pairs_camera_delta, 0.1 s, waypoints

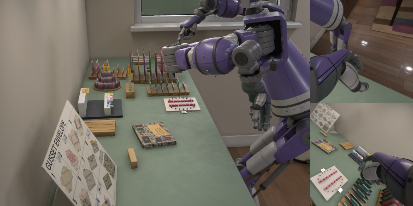R 167 -301 1939, -5 97 25, -92 6 -39, 0, tips 33 78 94, 29 110 121, 5 40 64, -10 38 59. L 317 68 1177, -11 99 -13, -58 -17 -80, 40, tips 15 -19 124, 23 -74 125, 6 -74 125, -10 -40 66. Base. Camera 730, -1 -93 -37

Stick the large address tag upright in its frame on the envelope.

R: position x=+0 y=-1 z=+2 rotation rx=+0.0 ry=+0.1 rz=-0.1 thumb thumb_x=+0 thumb_y=+0 thumb_z=+1 index index_x=+0 index_y=+1 index_z=+0 middle middle_x=+0 middle_y=+0 middle_z=+0 ring ring_x=+0 ring_y=-1 ring_z=+0 | L: position x=+0 y=-2 z=+1 rotation rx=-0.1 ry=+0.0 rz=+0.0 grip=+1 thumb thumb_x=+1 thumb_y=+0 thumb_z=+0 index index_x=+0 index_y=+0 index_z=+0 middle middle_x=+0 middle_y=+0 middle_z=+0 ring ring_x=+0 ring_y=-1 ring_z=+0 | base forward=+1 left=+8 turn_left=+0.4
